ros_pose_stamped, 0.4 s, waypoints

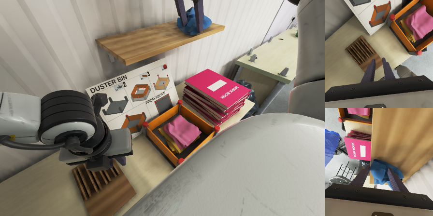R 506 -516 439, 9 -53 -85, 100 3 9, 68. L 340 -49 188, 15 -8 -99, -49 -87 0, 26. Base. Head -40 46. Camera 132 -52 582, 53 -45 -72, -64 -77 0
right_pose: {position: {x: 0.5063, y: -0.5156, z: 0.4392}, orientation: {x: 0.677, y: 0.682, z: -0.160, w: 0.227}}
right_gripper: {position: 0.0684}
left_pose: {position: {x: 0.3396, y: -0.0491, z: 0.1879}, orientation: {x: 0.964, y: -0.252, z: 0.081, w: 0.021}}
left_gripper: {position: 0.0258}
base: {forward: 0.0000, left: 0.0000, turn_left: 0.000}
head: {pan: -0.698, tilt: 0.802}

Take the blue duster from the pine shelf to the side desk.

right_pose: {position: {x: 0.5065, y: -0.5184, z: 0.4352}, orientation: {x: 0.677, y: 0.681, z: -0.160, w: 0.227}}
right_gripper: {position: 0.0614}
left_pose: {position: {x: 0.3397, y: -0.0490, z: 0.1879}, orientation: {x: 0.964, y: -0.253, z: 0.080, w: 0.021}}
base: {forward: 0.0000, left: 0.0000, turn_left: -0.001}
head: {pan: -0.696, tilt: 0.802}
